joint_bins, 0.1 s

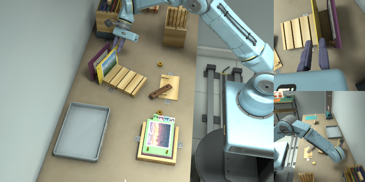R joints 18 49 -6 76 32 85 39, 679 -95 905, 24 70 -67, 92 -38 -8, 15. Torso joints 444. Camera 474 866 1859, 7 -62 -78, -99 -14 3

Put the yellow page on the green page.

127 127 128 131 130 125 127 55 128
